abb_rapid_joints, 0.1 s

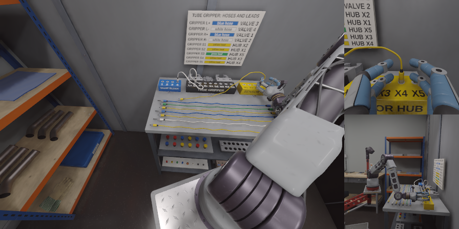R joints 67 57 98 133 75 -74, 742 -618 92, 93 -37 4, -37 -93 4, 34, tips 18 -25 147, 18 24 146, -18 26 147, -18 -26 146. Torso joints 410. Camera 287 166 500, 64 -20 -74, -30 -95 0
MoveAbsJ [66.7,57.2,97.9,132.9,75.0,-74.5], vmax, fine, tool0;
g_MoveTo 33.7;
Set_thumb [18.1,-25.2,146.7];
Set_index [18.4,24.5,146.4];
Set_middle [-18.4,25.8,146.6];
Set_ring [-18.4,-26.3,146.3];
Set_torso [410.4];

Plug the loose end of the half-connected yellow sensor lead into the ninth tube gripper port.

MoveAbsJ [68.7,53.7,103.9,131.3,74.8,-71.0], vmax, fine, tool0;
g_MoveTo 34.2;
Set_thumb [18.0,-26.2,146.4];
Set_index [18.4,25.1,146.3];
Set_middle [-18.4,25.3,147.2];
Set_ring [-18.4,-25.5,146.9];
